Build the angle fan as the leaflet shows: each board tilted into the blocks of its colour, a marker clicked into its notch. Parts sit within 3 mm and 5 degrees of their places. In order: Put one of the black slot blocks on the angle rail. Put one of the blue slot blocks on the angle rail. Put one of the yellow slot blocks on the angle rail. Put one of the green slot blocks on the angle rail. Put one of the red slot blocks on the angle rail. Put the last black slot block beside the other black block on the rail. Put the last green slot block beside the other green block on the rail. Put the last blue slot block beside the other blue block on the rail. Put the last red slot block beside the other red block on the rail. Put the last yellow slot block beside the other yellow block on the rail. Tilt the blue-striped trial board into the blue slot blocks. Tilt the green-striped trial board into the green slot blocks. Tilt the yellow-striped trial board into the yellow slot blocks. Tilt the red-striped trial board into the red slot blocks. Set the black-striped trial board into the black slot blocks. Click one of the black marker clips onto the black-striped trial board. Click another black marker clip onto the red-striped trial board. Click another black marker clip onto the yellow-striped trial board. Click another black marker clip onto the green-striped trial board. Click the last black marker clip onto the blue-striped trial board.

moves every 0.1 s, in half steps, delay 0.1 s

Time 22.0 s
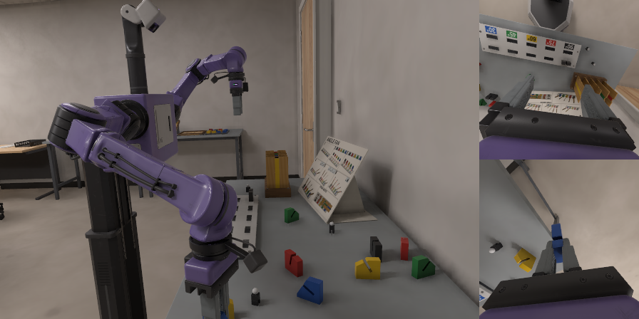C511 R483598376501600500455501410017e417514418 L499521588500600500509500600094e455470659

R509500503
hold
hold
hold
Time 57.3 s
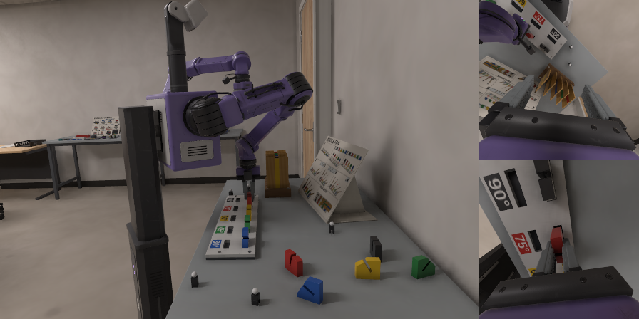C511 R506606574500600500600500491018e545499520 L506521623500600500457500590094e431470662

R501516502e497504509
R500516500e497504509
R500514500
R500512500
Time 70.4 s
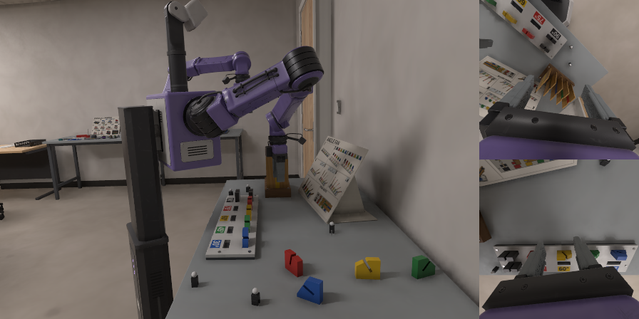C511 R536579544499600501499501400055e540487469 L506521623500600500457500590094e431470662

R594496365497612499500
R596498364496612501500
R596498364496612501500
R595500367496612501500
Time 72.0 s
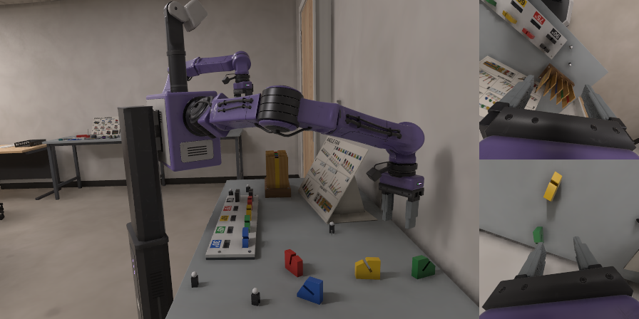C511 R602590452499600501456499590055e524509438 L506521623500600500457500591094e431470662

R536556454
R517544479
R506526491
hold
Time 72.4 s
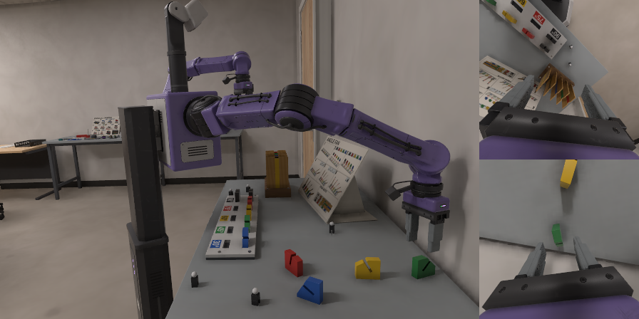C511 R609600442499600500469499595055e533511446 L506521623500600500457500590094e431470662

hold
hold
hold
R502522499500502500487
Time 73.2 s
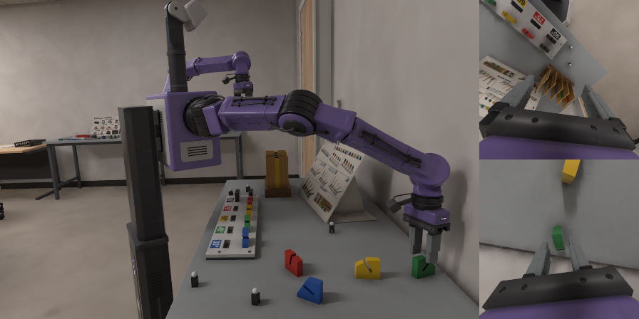C511 R610608442500600500470500595038e536514449 L506521623500600500457500590094e431470662

R500524500499500498488
R500512500
R500504500500500500474
R500500500500500500500
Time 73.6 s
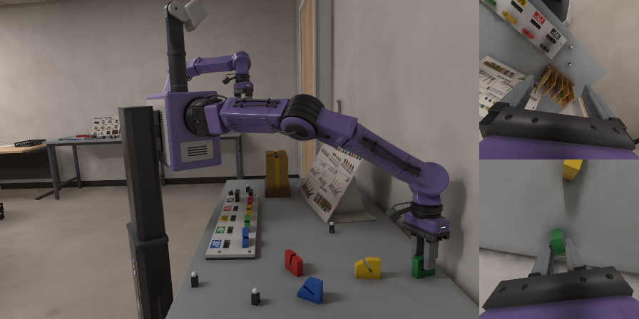C511 R610613442500600500470500595017e537517451 L506521623500600500457500590094e431470662

R500500500
hold
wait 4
R500492500
R500468500
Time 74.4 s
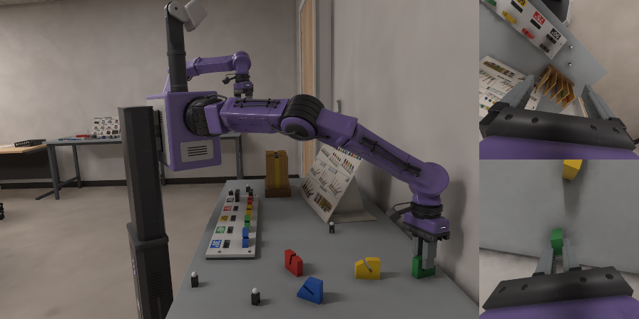C511 R610613442500600500470500595018e537517451 L506521623500600500457500590094e431470662

R499440503
R491420518500492500500
R480412538500480500500
R466406567501466502500
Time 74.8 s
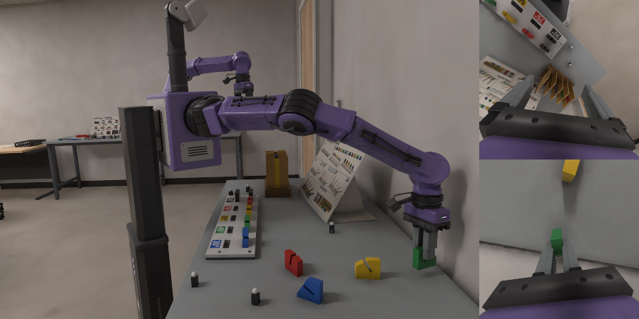C511 R610604442501600500469501595018e534512447 L506521623500600500457500590094e431470662

R457400590501456502500
R457410593501458502500
R463426581500466500500
R476456550498480501500
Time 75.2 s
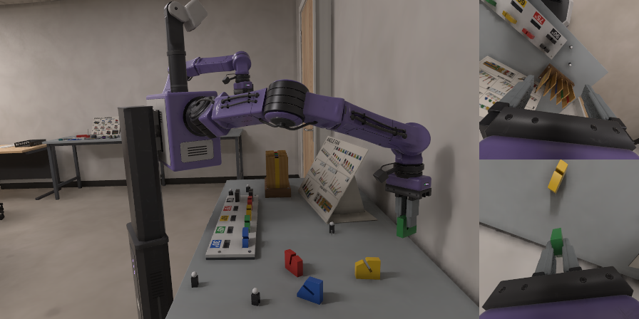C511 R604588455501600500448500586018e525507439 L506521623500600500457500590094e431470662

R490480524
hold
hold
R500498500
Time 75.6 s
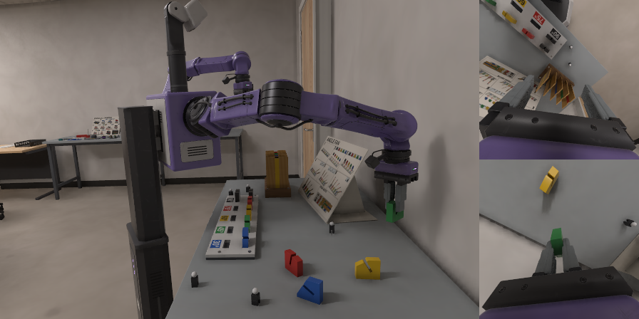C511 R601582462501600499441501581018e523507437 L506521623500600500457500590094e431470662

hold
B493500497
B480500491
B465501484
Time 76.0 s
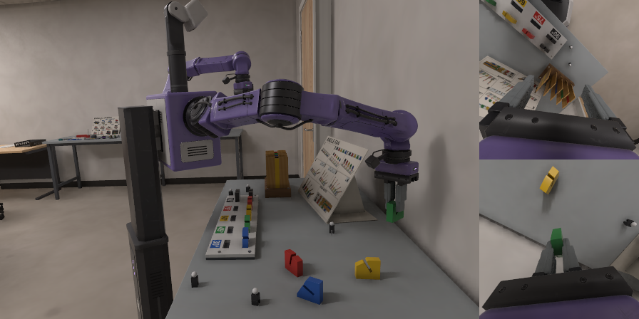C511 R600582461500600499441501581018e522507437 L506521623500600500458500591094e431470662

R489494495502500499500 B453501479
R487494492 B444501476
B438501475
L498500501 B437501472
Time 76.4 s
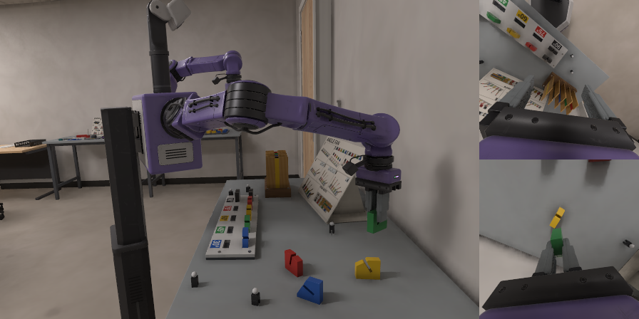C511 R578582444500600500446500584018e499507425 L493521611500600500463500593094e421470655

B439501473
B445501475
B455501479
B468501485
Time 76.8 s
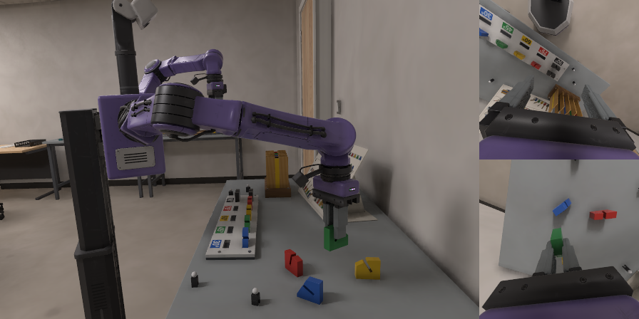C511 R546582424500600500453500588018e466507410 L475521597500600500470500595094e406470645

R508500504 L506502505 B482500493
hold
R509502506
L508504504
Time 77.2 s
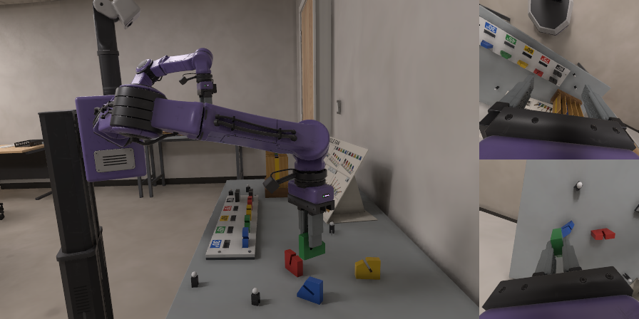C511 R535582417501600500455500589018e454507406 L467520592500600500473500596094e401470643

hold
hold
hold
hold
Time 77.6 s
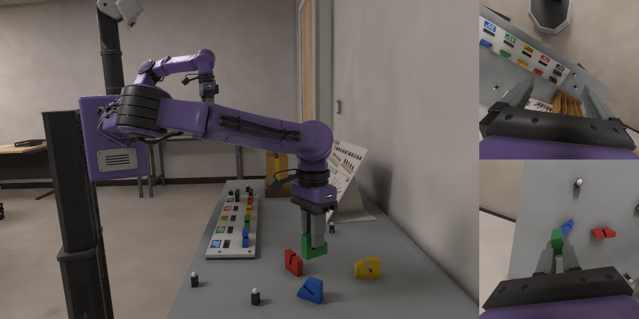C511 R535582417500600500455500589018e455507406 L468521592500600500473500596094e401470643

hold
R486502536500482500500
R469504568500460500500
R457504593500428500500
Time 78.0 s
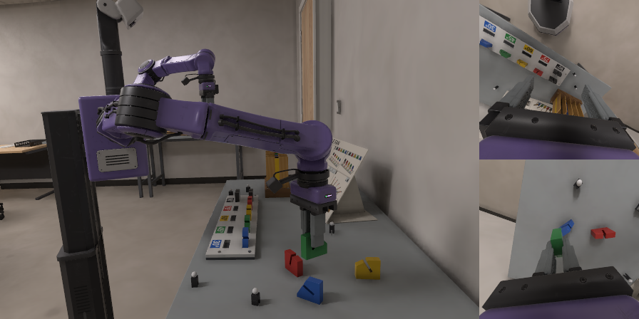C511 R535582419500600500453500588018e454507406 L469521593500600500473500596094e401470643

R453504598500402500500
R456504598501384502500
R456506595499378503500
R458504594501376502500
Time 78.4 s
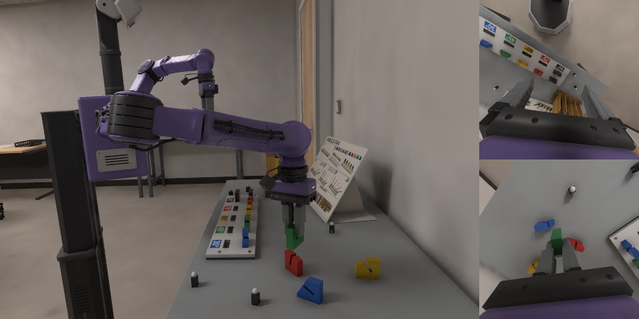C511 R527584435501600499414501552018e451510404 L468521592500600500473500596094e401470643

R456504595501378502500
R455502597501378502500
R456502598500378500500
R456504598500376500500
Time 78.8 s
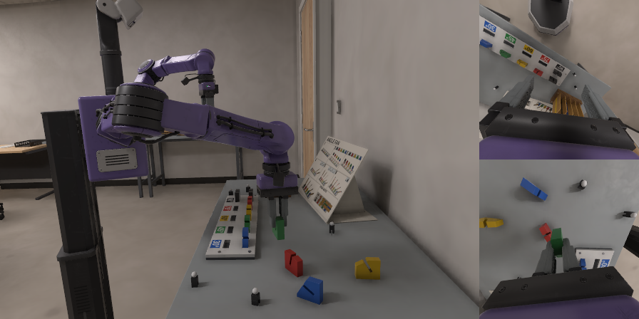C511 R519584452500600499402500478018e454505406 L468521592500600500473500596094e401470643

R457504600501376502500
R455504601501376502500
R454504602501378502500
R452506603503378501500
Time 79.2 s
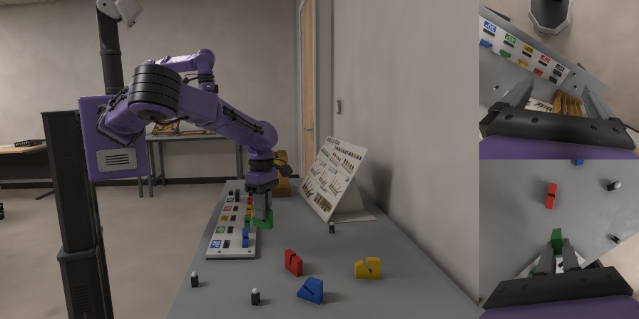C511 R512585470500600499445499416018e461498412 L469521592500600500473500596094e401470643

R453506605503378501500
R453508605503376501500
R453512605501376502500
R451520606501376502500
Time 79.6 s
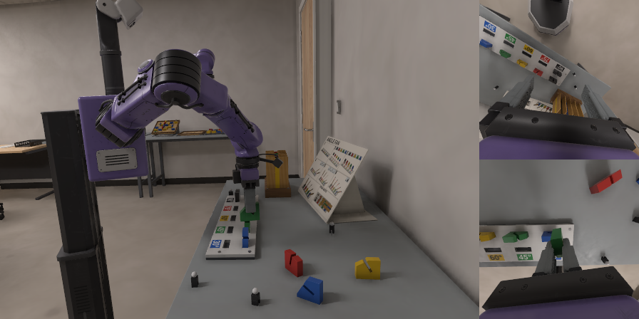C511 R503587488500600499518499402018e470491423 L468521592500600500473500596094e401470643

R453526605501378502500
R452534603503378501500
R454542599503382501500
R459550589503400501500
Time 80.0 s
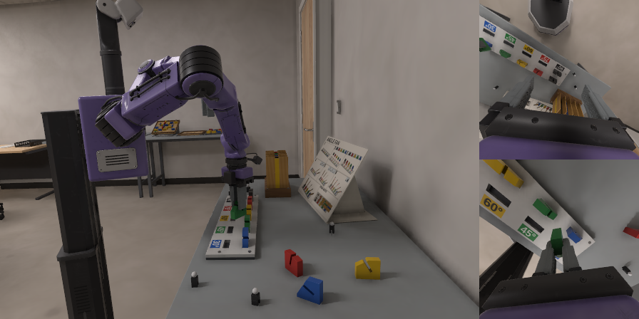C511 R494591506500600499581499442018e481488439 L469521593500600500473500596094e401470643

R469554575503424501500
R480558548503456501500
R491556523503478501500
R497538507
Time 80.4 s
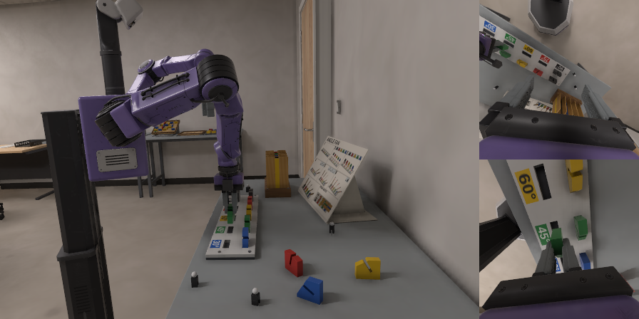C511 R488601520500600499599500489018e488492455 L468521593500600500473500596094e401470643

R501518502
hold
hold
hold
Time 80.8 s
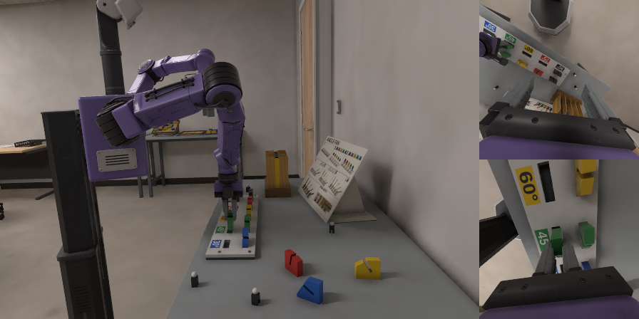C511 R488606520500600500600500493018e489495457 L469521592500600500473500596094e401470643

hold
R498506501499502498500
R496512501497504499500
R496516501
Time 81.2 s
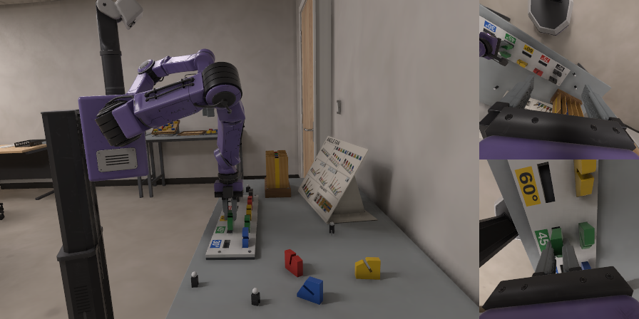C511 R488606521500600500600500492018e489495457 L468521593500600500473500596094e401470643

R498516501
R498516501
R499516498
R500518500
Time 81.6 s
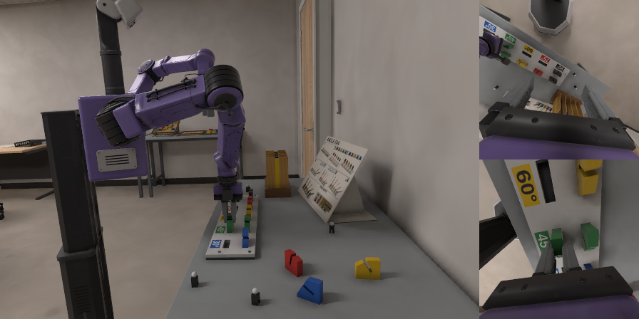C511 R487608521500600499600500491018e490497459 L468521593500600500473500596094e401470643

hold
R501504502
hold
hold
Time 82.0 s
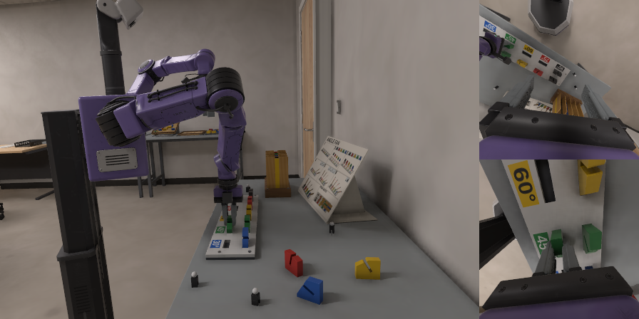C511 R487611521500600499600500491018e491498460 L469521593500600500473500596094e401470643

hold
hold
R500502500500500500522
hold
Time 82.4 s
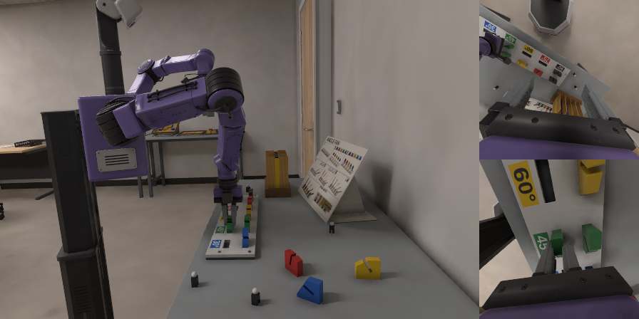C511 R487611521500600499600500491018e491498460 L468521592500600500473500596094e401470643

hold
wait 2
R500498500
R500482500
R500454500
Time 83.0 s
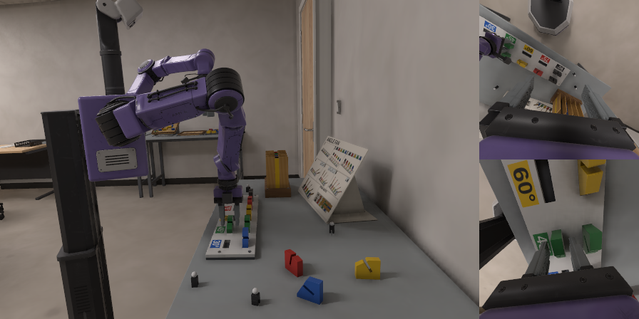C511 R487611521500600499600500491040e491498460 L468521593500600500473500596094e401470643

R503436493500502500500
R510438479500504500500
R522444451500520500506
R539444420500542500500e458466410
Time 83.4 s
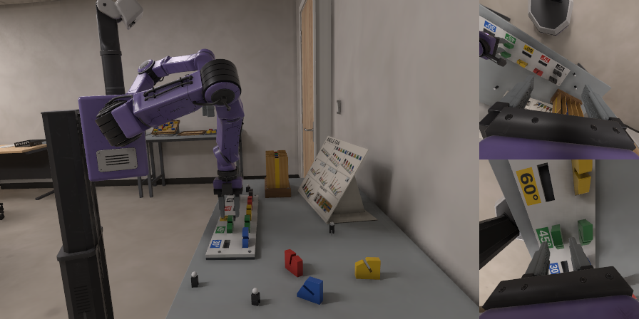C511 R488602520500600499599500490040e488493455 L468521593500600500473500596094e401470643

R554444391500566500509
R561446373500582500500
R566456363498592501504
R565466358498596501500
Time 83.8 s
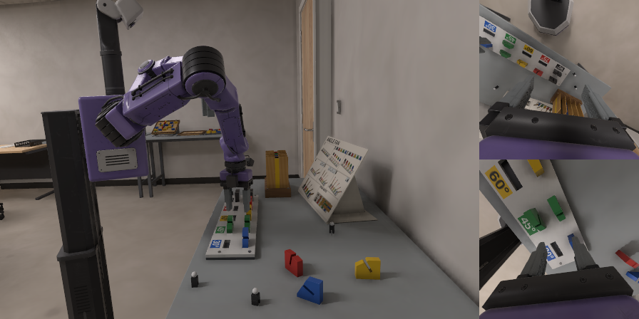C511 R496592503500600500590500457050e479488436 L469521593500600500473500596094e401470643

R567476357498598501500
R569484356497598499500
R570492355497598499500
R569498353497598499500
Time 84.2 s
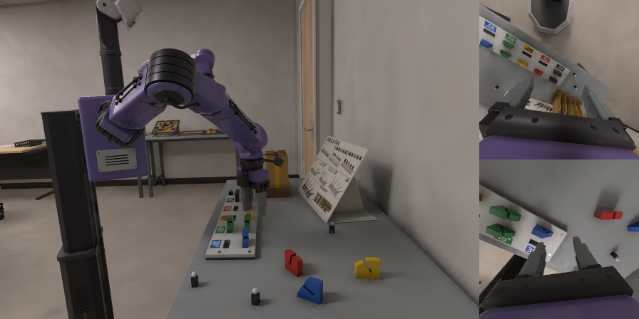C511 R508586478500600501551501414054e465492417 L468521592500600500473500596094e401470643

R571504352498598501500
R569512353498598501500
R569524353497598502500
R569536356496598501500
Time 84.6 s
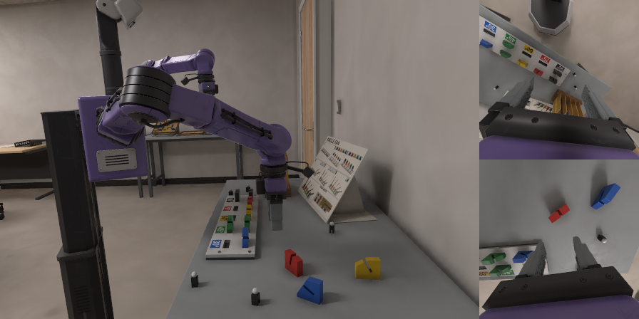C511 R521587453500600502494502400054e456500408 L468521592500600500473500596094e401470643

R564542367496584501500
R555546385497562499500
R540548417496538498500
R524552450
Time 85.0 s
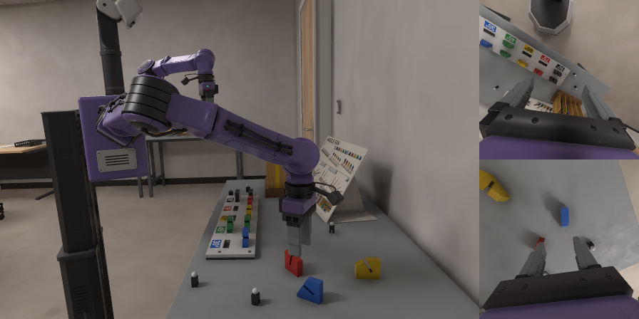C511 R532594429499600501445500416054e459504409 L469521592500600500473500596094e401470643

R511542478
R504526492499502498500
hold
hold
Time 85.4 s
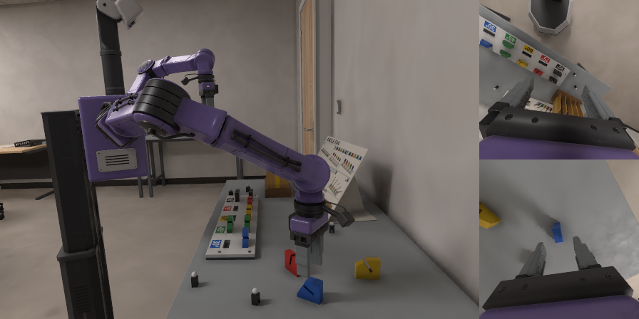C511 R535601423499600500438500421054e463506411 L469521592500600500473500596094e401470643

hold
R502522499500502500488
R504542499500504500484
R506554498
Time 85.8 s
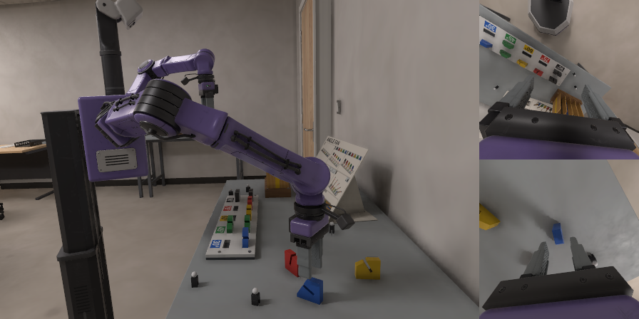C511 R535603423500600500438500422038e463506411 L468521592500600500473500596094e401470643

R504550499
R502536499
R500524500499500498488
hold
